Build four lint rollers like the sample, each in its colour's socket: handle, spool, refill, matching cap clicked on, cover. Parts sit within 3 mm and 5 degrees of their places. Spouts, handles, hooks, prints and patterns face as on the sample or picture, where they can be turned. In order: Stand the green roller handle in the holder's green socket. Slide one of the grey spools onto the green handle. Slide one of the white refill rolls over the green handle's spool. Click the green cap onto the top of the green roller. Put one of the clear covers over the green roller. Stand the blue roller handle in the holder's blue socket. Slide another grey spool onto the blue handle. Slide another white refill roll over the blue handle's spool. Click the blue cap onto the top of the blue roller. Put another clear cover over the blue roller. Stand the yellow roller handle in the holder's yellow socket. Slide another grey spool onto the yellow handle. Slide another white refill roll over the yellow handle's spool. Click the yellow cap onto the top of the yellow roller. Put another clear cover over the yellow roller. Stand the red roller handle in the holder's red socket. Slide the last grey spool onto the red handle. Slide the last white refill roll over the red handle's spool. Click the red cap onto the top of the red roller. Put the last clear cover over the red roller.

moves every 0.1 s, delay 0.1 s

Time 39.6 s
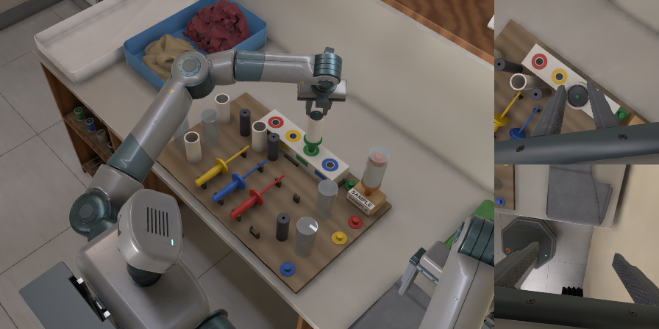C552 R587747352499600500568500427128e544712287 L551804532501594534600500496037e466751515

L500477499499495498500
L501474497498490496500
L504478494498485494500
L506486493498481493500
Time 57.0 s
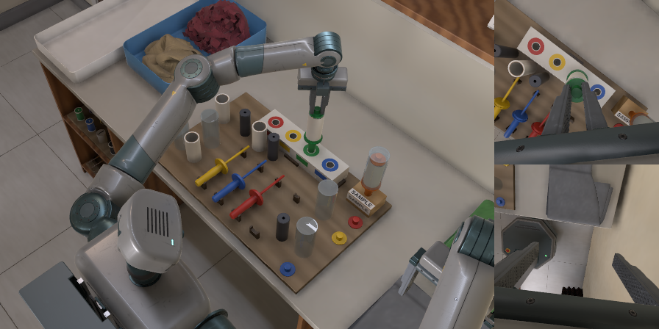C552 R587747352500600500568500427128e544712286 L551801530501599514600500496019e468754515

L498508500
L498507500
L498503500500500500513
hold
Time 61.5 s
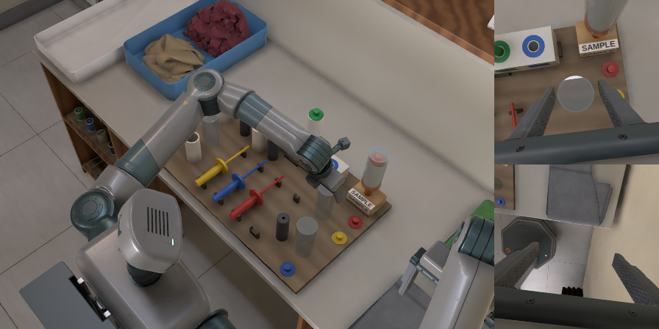C552 R587747352499600500568500427128e544712287 L559832480525594523568500427074e473767515

hold
L499499500500500500480
hold
hold
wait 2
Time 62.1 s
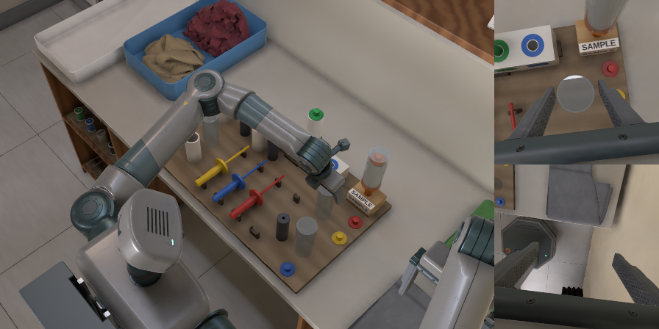C552 R587747352499600500568500427128e544712287 L559833480525594523568500427074e473767515

hold
L499498500
L498492500
L498482500
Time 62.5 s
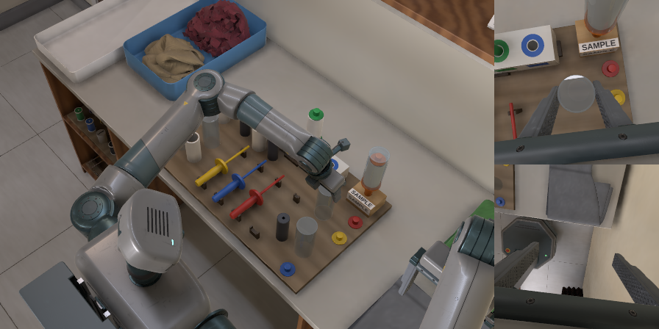C552 R587747352499600500568500427128e544712287 L559833480525594523568500427057e473767515

L498466501
L498451502e496471494
L498439504
L498434506
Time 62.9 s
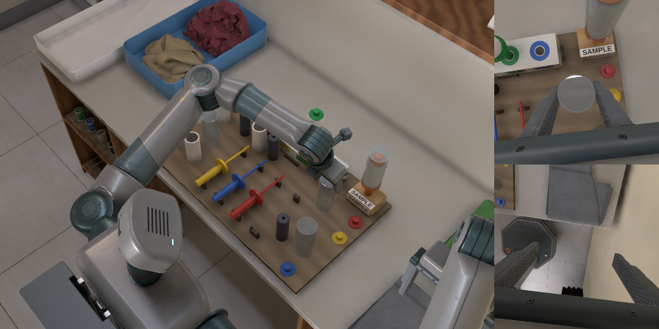C552 R587747352499600500568500427128e544712286 L559820481525594523568500426057e472761514

L497432509
L497433514
L496434520
L495437526
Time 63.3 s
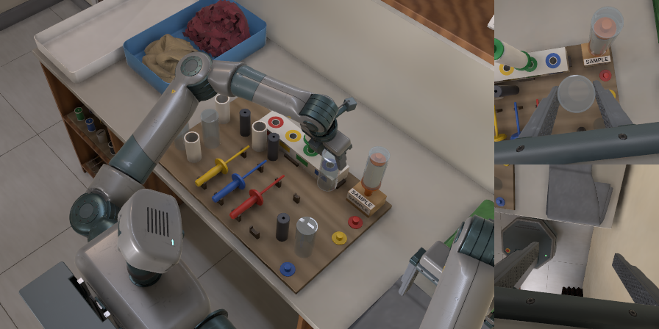C552 R587747352499600500568500427128e544712287 L559796485525594523568500426057e469748511

L493443535
L492450543
L492460553
L491470559
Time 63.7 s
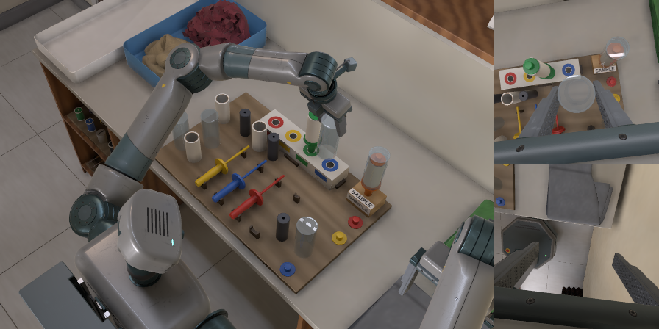C552 R587747352500600500568500427128e544712287 L557776498525594523568500426057e464740510

L490477563
L490482563
L491487556
L492493546
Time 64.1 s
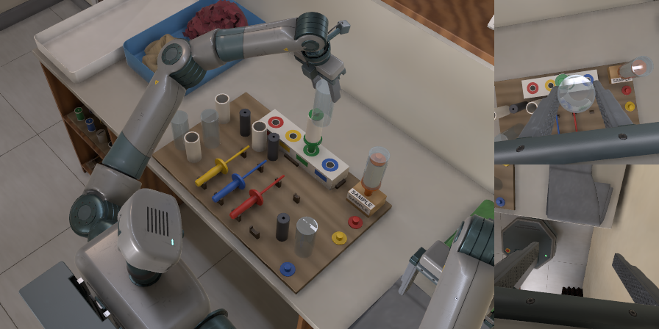C552 R587747352500600500568500427128e544712287 L554768520525594522568500426057e459739512

L494501530
L496507516
L498507506
hold
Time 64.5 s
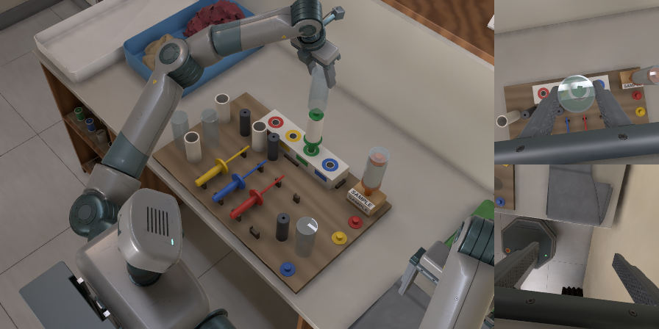C552 R587747352499600500568500427128e544712286 L552769530525594523568500426057e458740514

hold
hold
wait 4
L497498499
hold
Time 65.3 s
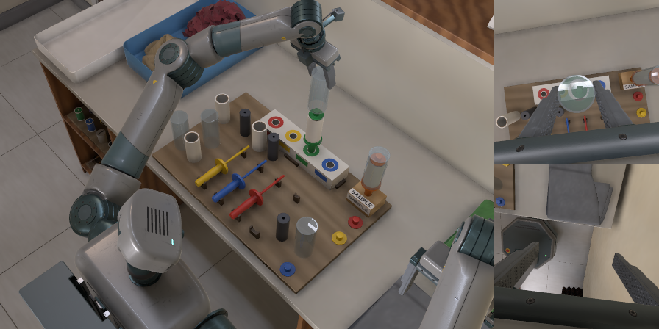C552 R587747352499600500568500427128e544712286 L552770530525594523568500427057e457741515

hold
hold
hold
L499506500
L499514500
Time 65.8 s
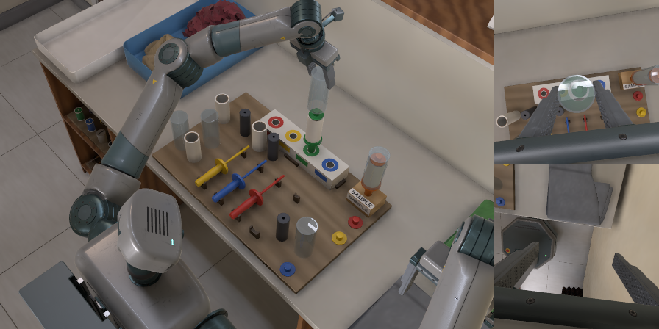C552 R587747352499600500568500427128e544712286 L552770530525594523568500427057e457741515

L499525500
L499532500
L499543500
L498550500e494524514
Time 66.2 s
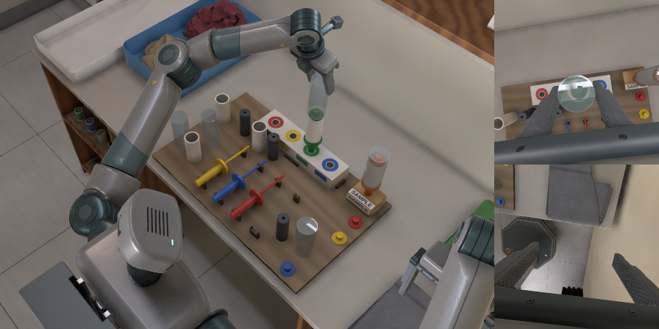C552 R587747352499600500568500427128e544712286 L552777530525594523568500427057e456745518

L498553500
L498550500
L498539500
L498529500
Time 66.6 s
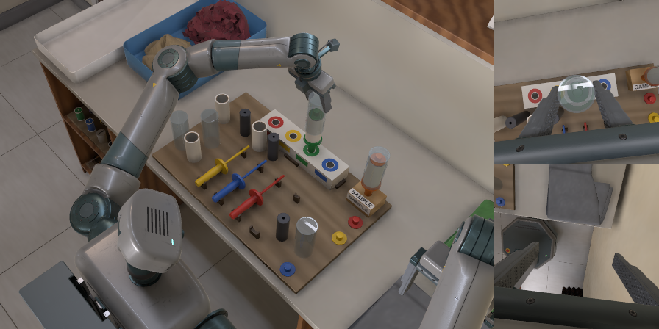C552 R587747352499600500568500427128e544712286 L552796530525594524568500427057e453754523

L498518499
L498513499
L499506500
L499502500
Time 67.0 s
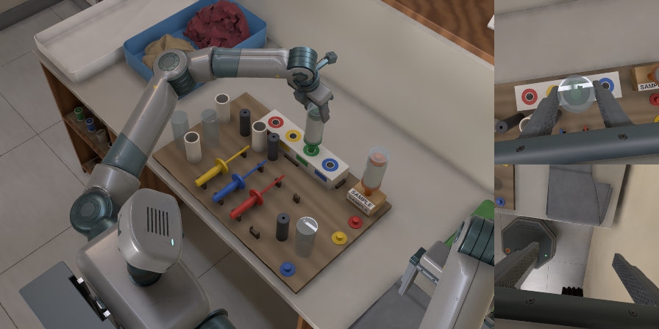C552 R587747352499600500568500427128e544712286 L552805530525594523568500427057e452758525

hold
hold
L499500500500500500510
hold
hold
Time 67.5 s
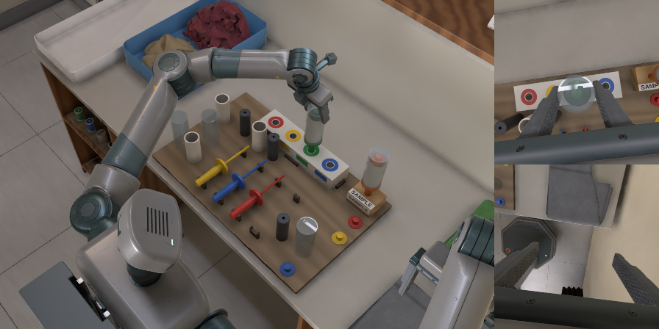C552 R587747352499600500568500427128e544712286 L552805530525594523568500427067e452759525

hold
L496498497
L491497494
L483494486
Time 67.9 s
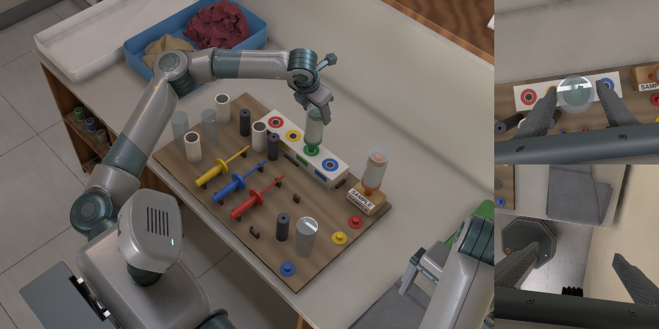C552 R587747352499600500568500427128e544712286 L552806530525594523568500427067e452759525

L474490478
L466491473498500501500
L461497473496500504500
L460507477492500508500
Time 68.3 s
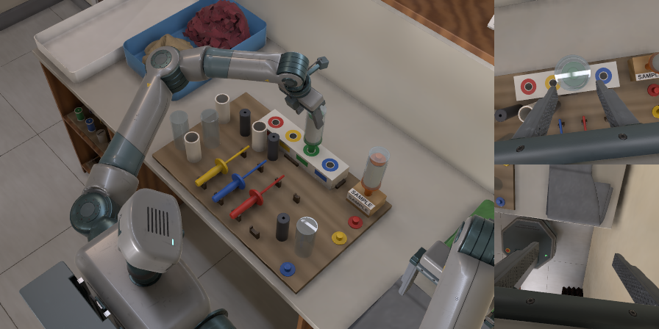C552 R587747352499600500568500427128e544712286 L545803523525594523568500427067e446757527

L461517482489500512500
L463525487486499515461
L464529490485499517500e498515505
L465529492484499517500e500514504
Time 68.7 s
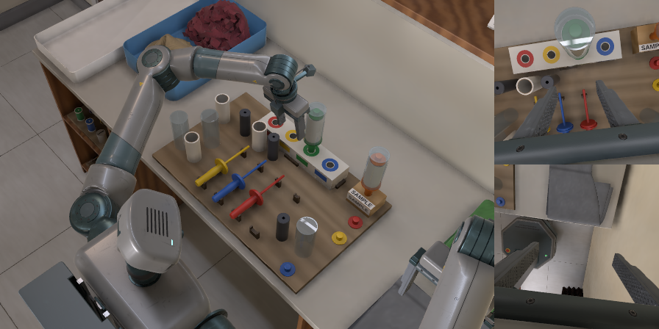C552 R587747352499600500568500427128e544712287 L531808516513598512568500427065e441759529

L465529493485500517500
L465529493485500516500
L465528493485500516500e497515504
L465528493485500516500e498511503
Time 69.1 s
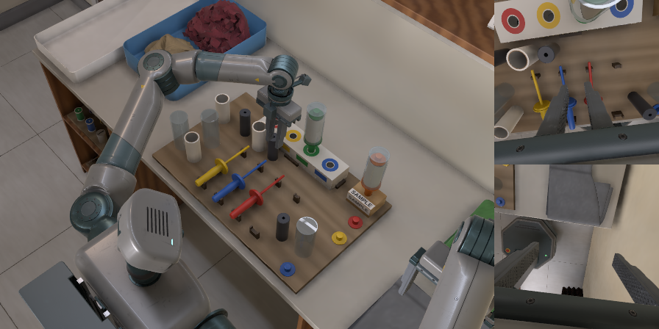C552 R587747352500600500568500427128e544712286 L519819513493600493569500427028e440765531

L465527493485500516500e501510502
L467528493486499515500e500509502
L469529494488499513500e499513503
L476526496491500509500e498514503
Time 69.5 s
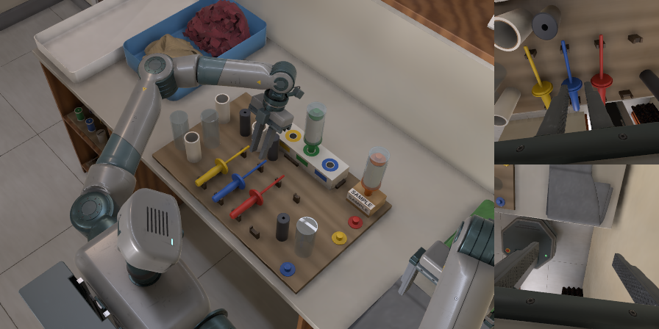C552 R587747352500600500568500427128e544712286 L507829510474593475569500427028e439769532

L485521497495500505500e500512502
L493513499e501509501
L497506499e502504500
hold
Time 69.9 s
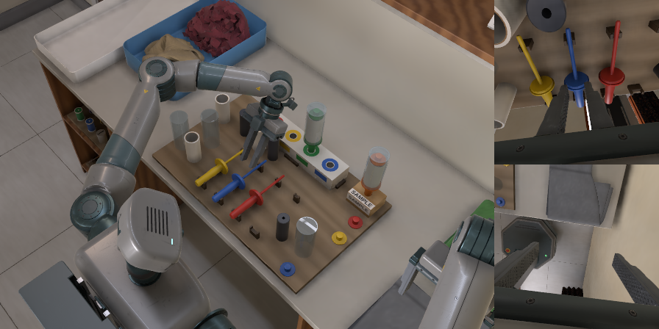C552 R587747352500600500568500427128e544712286 L501838509466588467569499428028e438773533

hold
hold
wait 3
L500499499
hold
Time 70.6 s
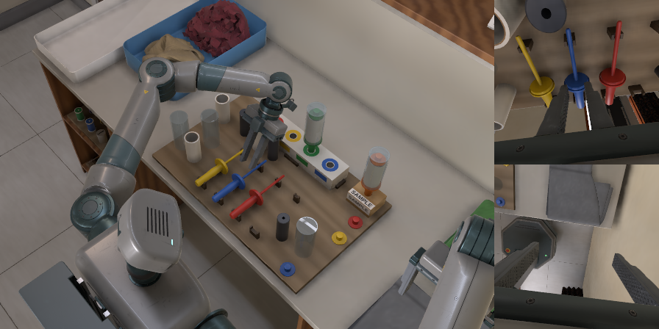C552 R587747352500600500568500427128e544712287 L500838509466588467569500428028e438773533

hold
hold
L498505500500501500500
L498512500
L498523500501501501500
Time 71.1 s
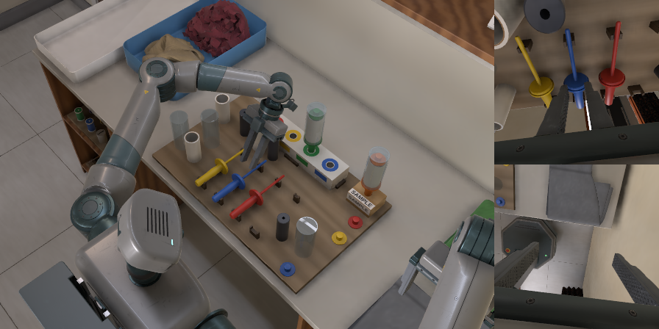C552 R587747352500600500568500427128e544712287 L501838509466588467569500428028e438773533

L498531500
L498533500
L499528500
L499520500500500499500
